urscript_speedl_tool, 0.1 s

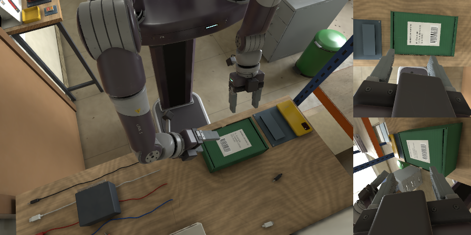R 74 615 217, 74 62 27, -58 79 -22, 70. L 211 615 347, 9 89 -45, -98 -1 -21, 70. Base. Camera 1629, -3 90 45, 100 3 0

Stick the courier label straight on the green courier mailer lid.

halt
